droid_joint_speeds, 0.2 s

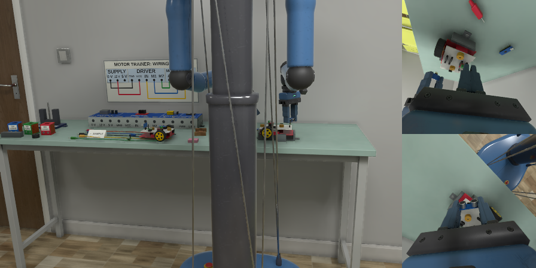R joints -7 -18 114 -2 -99 -45, 313 -197 904, -4 -5 -100, -78 63 0, 41. L joints -28 -10 104 24 -70 -47, 380 -39 920, 18 -52 -83, 95 31 1, 4. Torso joints 819. Base. Camera -1398 -185 1270, 94 22 -24, 22 -98 -3

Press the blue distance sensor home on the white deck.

[0.00, 0.06, 0.02, 0.01, 0.01, -0.65, 0.67, -0.52, 0.01, -0.17, -0.34, 0.48, 0.80, 0.93, 0.000, 0.000, 0.000, 0.00]
